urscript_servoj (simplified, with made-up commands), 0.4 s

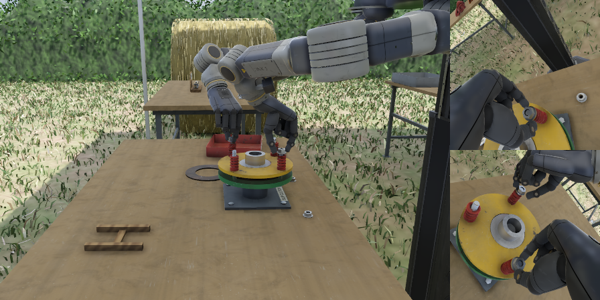R joints 24 70 -74 63 100 -87 -78, 504 -55 157, 0 -1 -100, -41 91 -1, 5, tips 14 32 124, 15 62 126, 7 44 74, -10 40 66, -21 39 59. L joints 24 82 -96 79 119 -92 -105, 386 63 157, 0 0 -100, 93 36 0, 12, tips 15 -29 123, 15 -67 125, 7 -45 63, -11 -43 56, -22 -42 51. Torso joints 642. Base. Camera 552 991 424, -3 -96 -28, -100 3 -1
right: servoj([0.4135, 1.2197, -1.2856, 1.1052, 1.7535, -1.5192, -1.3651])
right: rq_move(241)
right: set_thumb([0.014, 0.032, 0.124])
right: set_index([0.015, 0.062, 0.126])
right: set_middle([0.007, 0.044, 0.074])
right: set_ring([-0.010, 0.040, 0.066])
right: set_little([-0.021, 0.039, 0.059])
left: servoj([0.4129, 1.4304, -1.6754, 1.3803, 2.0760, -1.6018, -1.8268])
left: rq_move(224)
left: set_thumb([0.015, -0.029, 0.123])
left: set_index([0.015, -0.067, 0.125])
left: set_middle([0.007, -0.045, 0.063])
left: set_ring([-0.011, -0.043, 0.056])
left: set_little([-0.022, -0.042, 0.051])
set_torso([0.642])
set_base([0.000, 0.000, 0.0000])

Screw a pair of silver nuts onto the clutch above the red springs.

right: servoj([0.6637, 1.0888, -1.3516, 1.5619, 1.3160, -1.1585, -0.3994])
right: rq_move(255)
right: set_thumb([0.016, 0.038, 0.122])
right: set_index([0.016, 0.052, 0.124])
right: set_middle([0.007, 0.044, 0.070])
right: set_ring([-0.010, 0.041, 0.062])
right: set_little([-0.021, 0.040, 0.056])
left: servoj([0.7122, 1.4319, -1.7177, 1.6750, 2.0068, -1.1315, -1.1677])
left: rq_move(221)
left: set_thumb([0.015, -0.027, 0.123])
left: set_index([0.015, -0.066, 0.125])
left: set_middle([0.007, -0.044, 0.069])
left: set_ring([-0.010, -0.039, 0.060])
left: set_little([-0.021, -0.040, 0.056])
set_torso([0.641])
set_base([0.000, 0.000, -0.0003])
